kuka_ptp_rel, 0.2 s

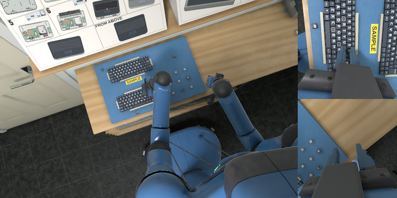R joints -14 -14 123 -17 -91 42, 416 -200 113, 37 -22 -90, -51 -86 0, 45. L joints -21 10 88 -23 -101 97, 485 150 54, 7 39 -92, 98 -18 0, 13. Torso joints 790. Base. Camera 216 192 1342, 17 -4 -98, -32 -95 -2

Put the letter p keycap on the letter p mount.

L: PTP_REL {A1 -1.31, A2 1.79, A3 -3.78, A4 0.54, A5 -1.42, A6 8.50}
L: GRIP(0.0)
